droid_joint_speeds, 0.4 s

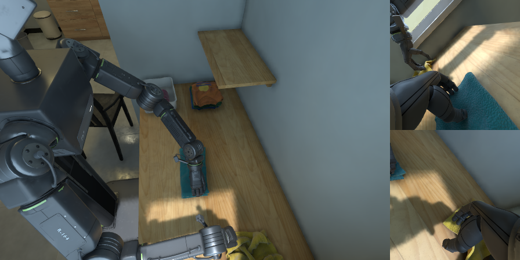R joints 23 36 -17 75 44 -66 -12, 540 -349 55, -20 -5 -98, 94 27 -20, 40, tips 13 13 105, 17 66 105, 3 66 105, -11 66 102, -23 68 92. L joints 52 0 -86 54 84 -41 -46, 469 -131 17, 0 -1 -100, -4 100 -1, 40, tips 13 -12 105, 18 -65 106, 3 -65 105, -10 -66 102, -23 -67 92. Torso joints 812. Base. Camera 417 -461 864, 9 62 -78, 99 -13 2

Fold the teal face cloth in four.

[0.00, 0.00, 0.00, 0.00, 0.00, 0.00, 0.00, 0.50, 0.000, 0.000, 0.000, 0.000, 0.000, 0.000, 0.000, 0.000, 0.000, 0.000, 0.000, 0.000, 0.000, 0.000, 0.000, 0.00, 0.03, 0.00, 0.03, 0.00, 0.00, 0.00, 0.65, 0.000, -0.011, -0.001, -0.002, 0.014, -0.001, 0.000, 0.017, -0.002, 0.001, 0.013, 0.000, 0.001, 0.015, -0.002, 0.000, 0.000, 0.000, 0.000]
